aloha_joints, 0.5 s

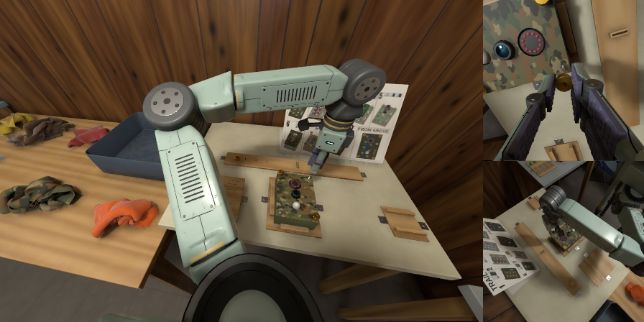R joints -39 112 74 113 63 95 -151, 604 -164 125, 0 0 -100, 95 -30 0, 18. Torso joints 619. Base. Camera 236 12 490, 69 10 -71, 15 -99 0
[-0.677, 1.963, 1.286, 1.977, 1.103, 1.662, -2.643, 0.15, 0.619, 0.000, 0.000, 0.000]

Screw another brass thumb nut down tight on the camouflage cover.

[-0.683, 1.941, 1.324, 2.012, 1.138, 1.625, -2.650, 0.11, 0.619, 0.000, 0.000, 0.000]
